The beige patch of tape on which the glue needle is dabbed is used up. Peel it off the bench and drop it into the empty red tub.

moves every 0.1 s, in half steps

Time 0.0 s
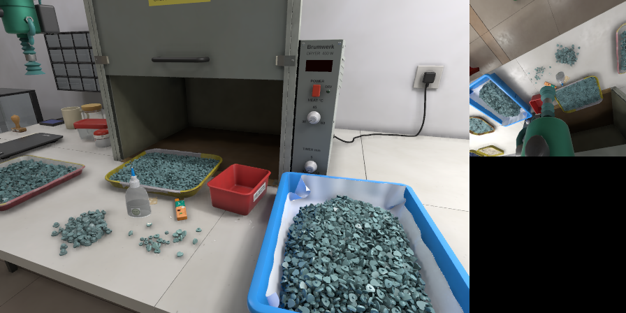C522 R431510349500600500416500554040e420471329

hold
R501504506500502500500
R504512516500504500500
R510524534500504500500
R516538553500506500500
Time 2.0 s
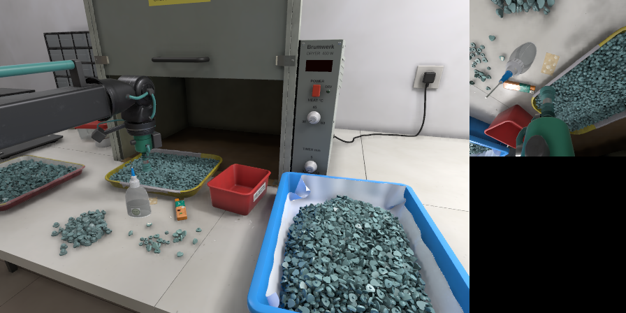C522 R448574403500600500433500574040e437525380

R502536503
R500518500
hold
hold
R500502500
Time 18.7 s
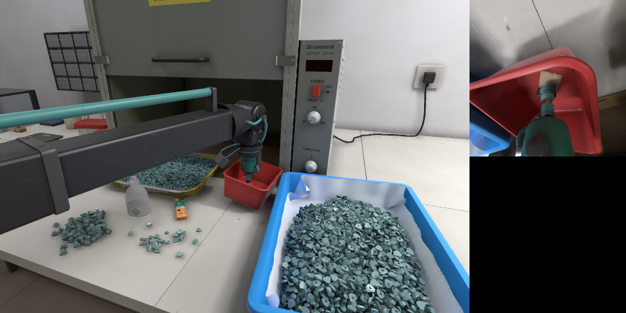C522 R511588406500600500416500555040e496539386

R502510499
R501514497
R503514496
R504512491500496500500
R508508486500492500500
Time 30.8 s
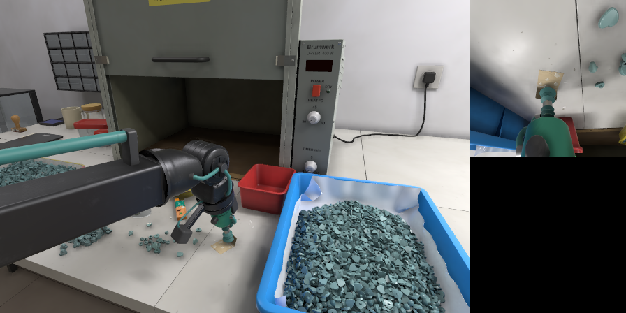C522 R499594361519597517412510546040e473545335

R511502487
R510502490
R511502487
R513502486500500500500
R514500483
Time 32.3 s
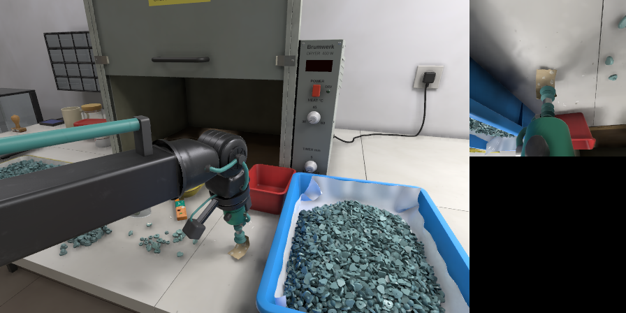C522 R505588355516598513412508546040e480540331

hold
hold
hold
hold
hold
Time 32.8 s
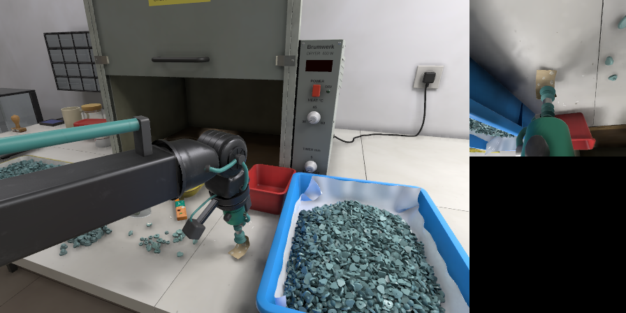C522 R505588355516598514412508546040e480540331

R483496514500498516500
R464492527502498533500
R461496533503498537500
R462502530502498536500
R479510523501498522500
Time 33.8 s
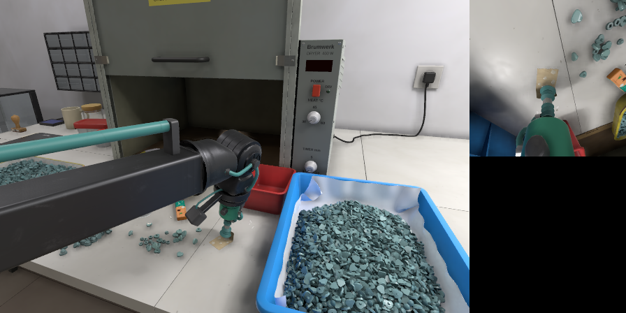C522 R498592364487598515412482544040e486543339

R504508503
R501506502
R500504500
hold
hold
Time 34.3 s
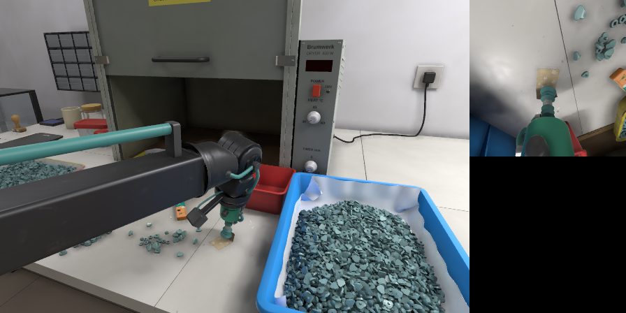C522 R498593364488598515412482544040e487544339

R503502498
hold
R504502495
R504502495
R506502494
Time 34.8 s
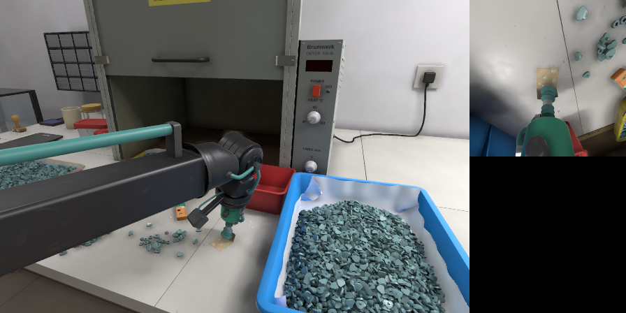C522 R498593364488598515412482544040e487544339

R506502494
R508502493
R508502493
R508502493
R510502492
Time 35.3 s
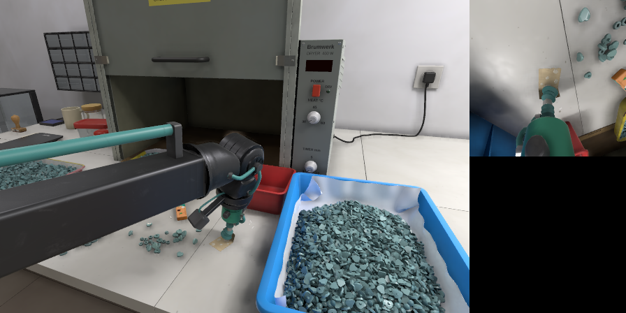C522 R499593363488598515412482544040e487544338

R510502492
hold
hold
hold
R509506495
R507508496
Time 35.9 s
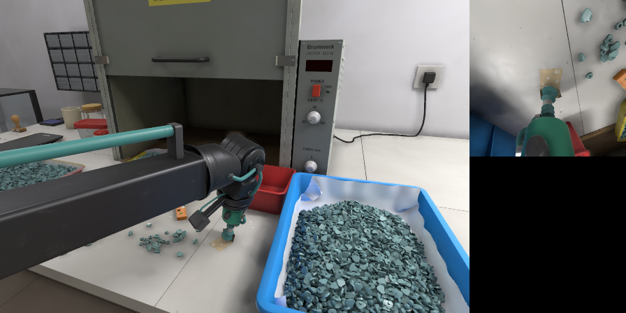C522 R499593363487598515412482544040e488544337

R507508496
R509508495
hold
R510506492
R511506491
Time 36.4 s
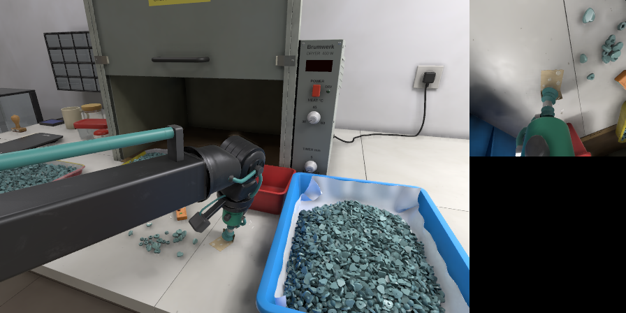C522 R499594363488598515412482544040e488545337

R511506491
R513506490
R513506490
R515506489
hold
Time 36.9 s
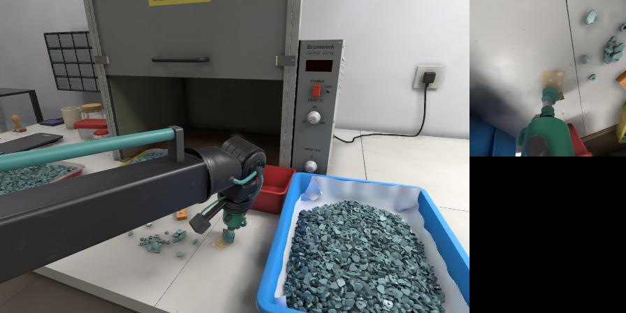C522 R499594362488598515412482544040e488545337

hold
R514506492
R512506493
hold
R506502494501500502500
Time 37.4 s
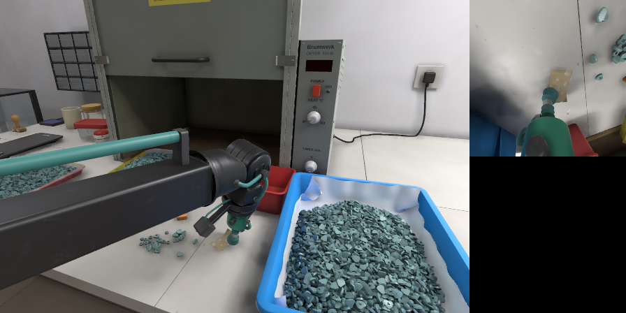C522 R502595360488598515412482544040e490546336

R503500496
R499500498
R499500498
R502500499
R504500495
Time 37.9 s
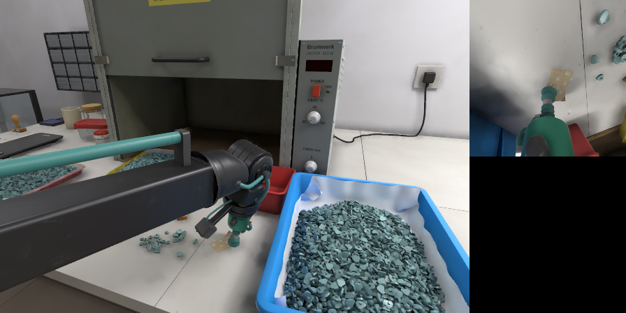C522 R502595360487598515412481544040e490546335

R506500494
R507500492
R509502491
R509502491
R510500490
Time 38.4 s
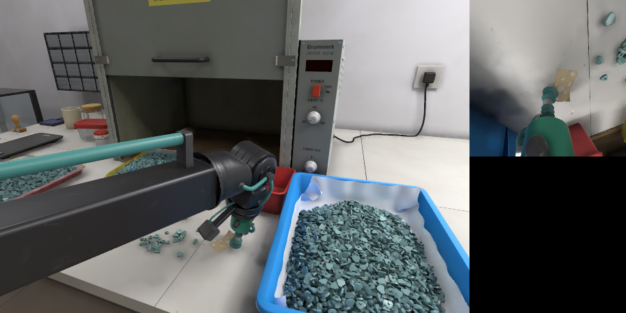C522 R503595358487598515412482544040e491546334

R507500492
R506500494
R506500494
R506500494
R504500495
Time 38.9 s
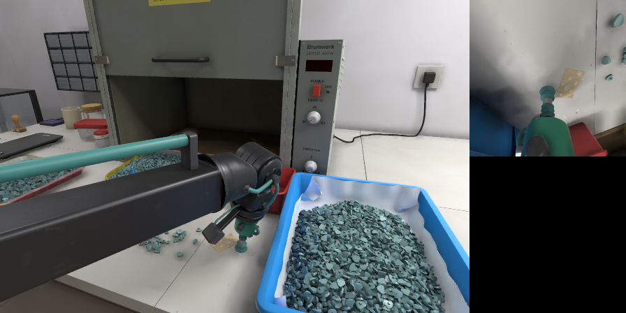C522 R505595356487598515412481544040e493546332

hold
hold
hold
R498488501496500497500
R497472504495500496500
R498450513494502494500
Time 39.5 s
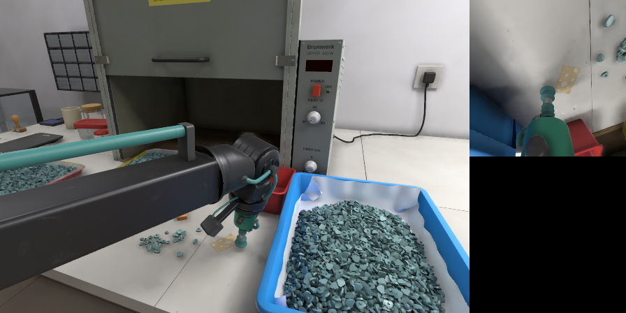C522 R505592356489598514412484544040e492543333

R501432522493502495500
R507424542492500493500
R512428558492500493500
R519442572492500493500
R527456581492502493500
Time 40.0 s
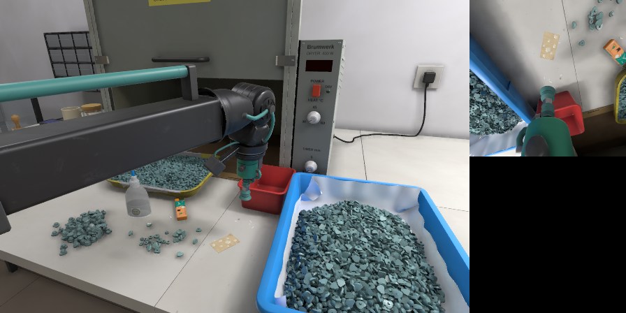C522 R508573369495600506411493546040e493526348

R531472588492502493500
R535488588493500495500
R537500587495500496500
R540510588
R536518576499500498500
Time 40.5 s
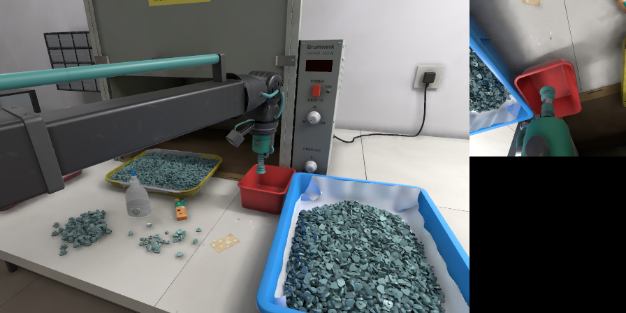C522 R519571395499600500412499547040e502523374

R529520560
R520516539
R513512523
R506506510
hold
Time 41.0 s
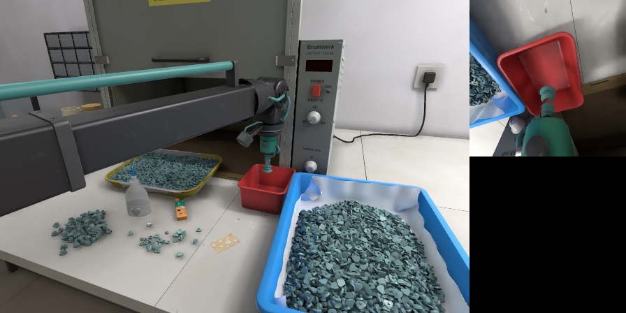C522 R523574403500600500412500547040e507527384

hold
hold
R500514500
R502530499
R502550499
R502560499
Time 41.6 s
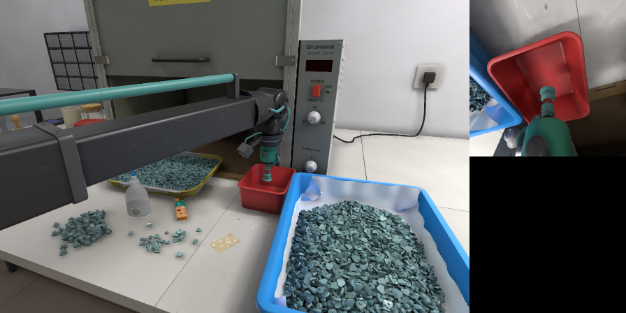C522 R523582403500600500412500547040e507532384

R500562500
R500552500
R500538500
R500526500
R500516500
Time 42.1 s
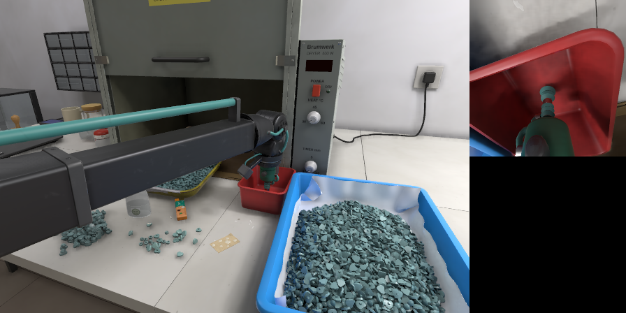C522 R523593403500600500412500547040e507544384

R500510500500500500460
R500508500
R500506500
hold
hold
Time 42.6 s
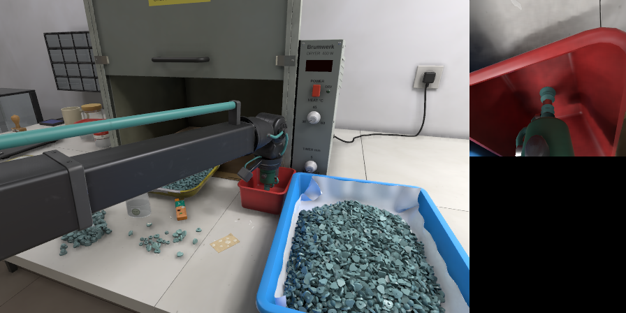C522 R523595403500600500412500547000e507546384

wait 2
R500500500
R498498501
R496498500
R491498500500502500500
R481498499
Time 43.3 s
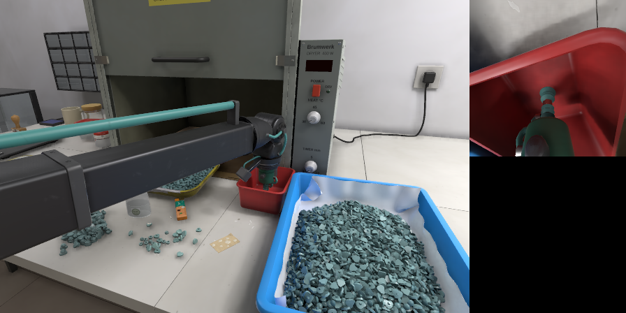C522 R522595403500600500412500547000e506545384

R472498499500504500500
R466500501500504500500
R463500500500504500500
R461500499500506500500
R459500500500506500500
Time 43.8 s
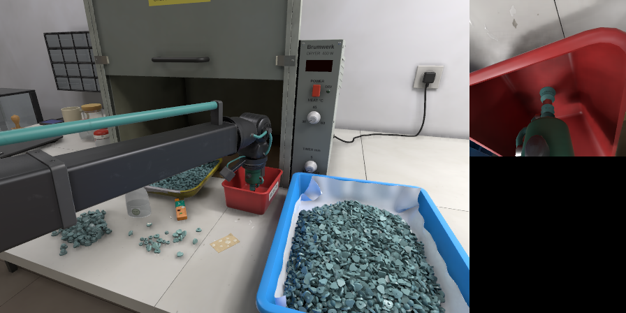C522 R512595403500600500414500551000e497545383

R463500500500504500500
R470500499500504500500
R478500498500504500500
R488500500500504500500
R496500500
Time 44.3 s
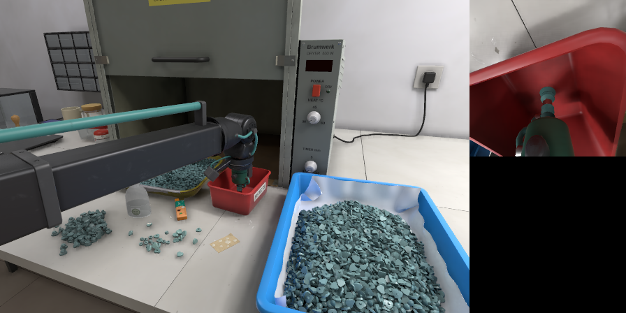C522 R505595403500600500416500554000e490545383

hold
hold
R500498500500500500530
hold
hold
hold
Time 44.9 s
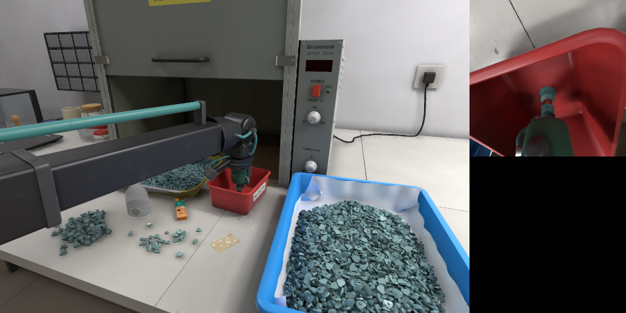C522 R505595403500600500416500554040e490545383

hold
hold
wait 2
R500496500
R500490500
R500482500
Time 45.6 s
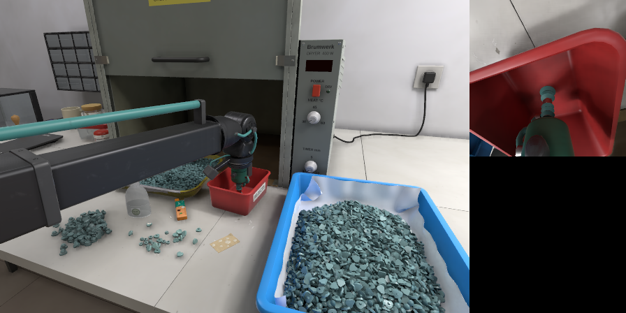C522 R505594403500600500416500554040e490544383

R500474500
R500456496
R499432489
R496416472
R496414452
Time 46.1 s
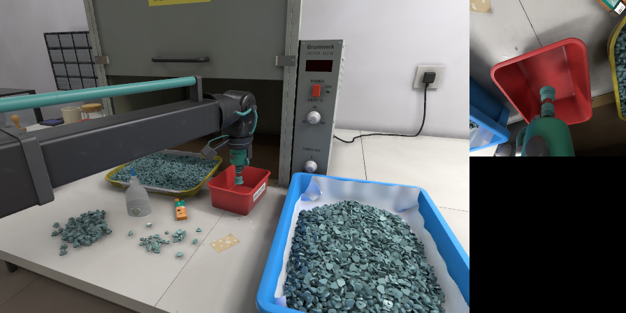C522 R504579400500600500416500554040e489531380

R495428429
R492454411
R488486401
R489512398
R492532408
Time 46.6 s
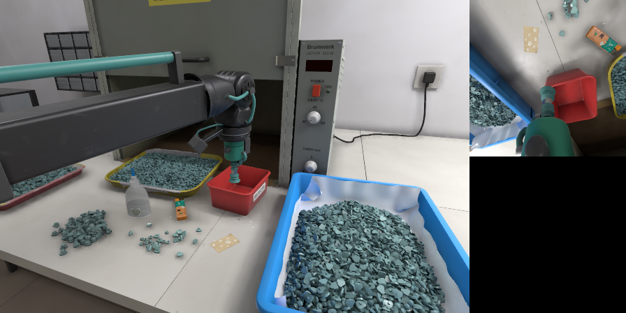C522 R502569379500600500416500555040e486523357

R491542427
R493538451
R497528470
R498516485
hold
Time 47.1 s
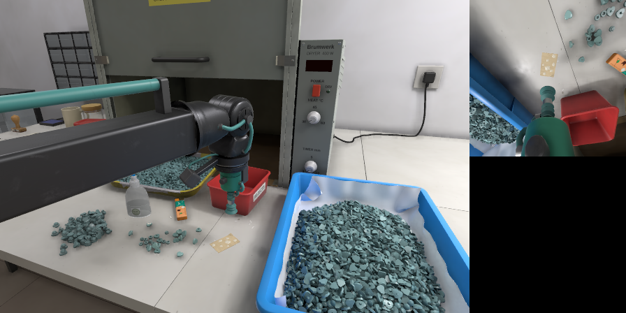C522 R500578363500600500416500554040e484530345

hold
hold
R500514500
R500528500
R501540502
R501546502
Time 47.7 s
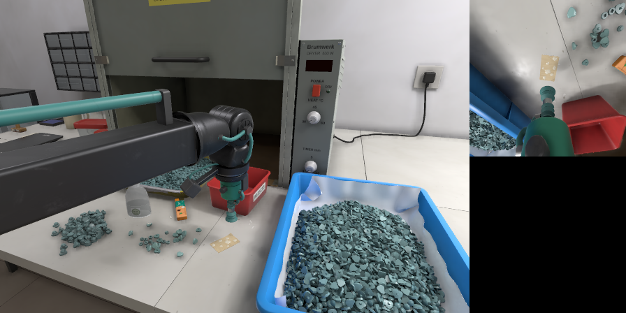C522 R500584363500600500416500554040e484535345

R501546502
R500544500
R500534500
R500526500
R500520500
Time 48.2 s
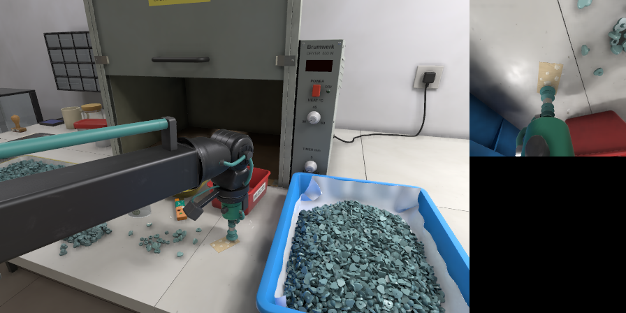C522 R501594364500600500416500554040e484545345

R500514500
R500508500
R500506500
R499504498500500500460
hold
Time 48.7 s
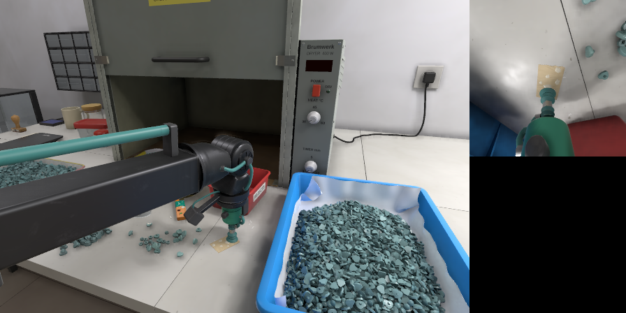C522 R501596364500600500416500554040e484546345

hold
R500502500
hold
hold
hold
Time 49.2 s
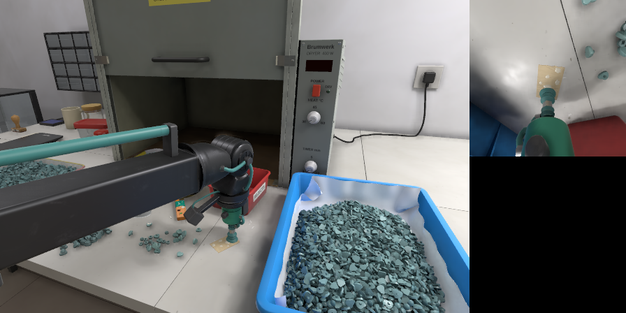C522 R501596364500600500416500554000e484546345

hold
hold
hold
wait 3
R500502500505500493500
R500500500511500487500
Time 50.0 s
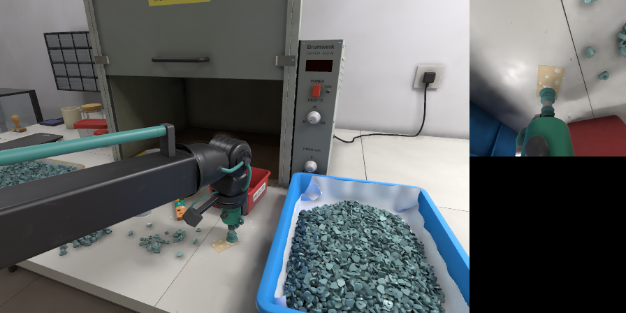C522 R501596364503600503416502554000e483546344

R500500500512500484500
R500500500512500484500
R500500500512500484500
R500500500512500484500
R500500500508500489500
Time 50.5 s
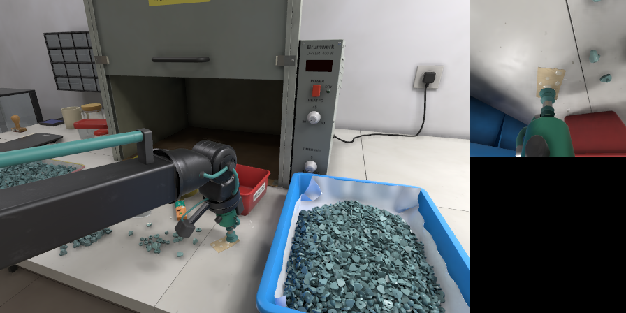C522 R501596364517598513417507555000e476547339

R499500498
R499500498
R499498498
hold
hold
hold
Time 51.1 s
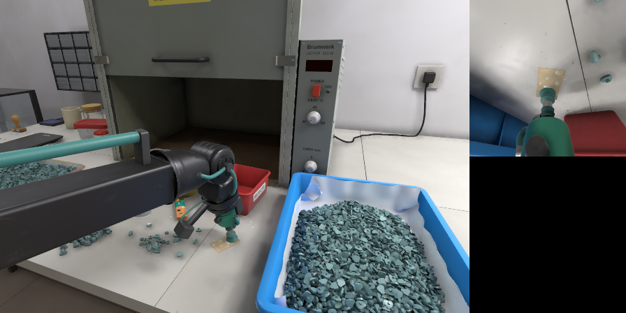C522 R501596364518597513417508555000e475547339

R499498498
hold
R499496498
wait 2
R499496498
hold
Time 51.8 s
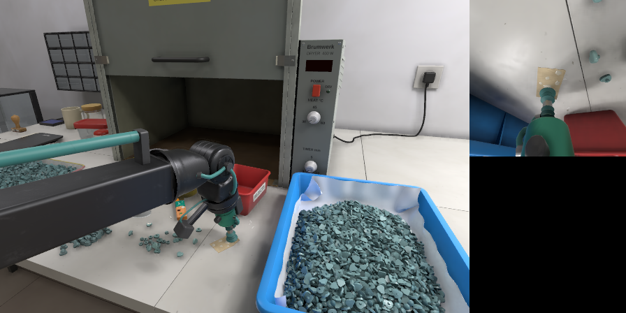C522 R501595364518597513417508555000e475546338

R499496498
hold
R499496498
R499494498
hold
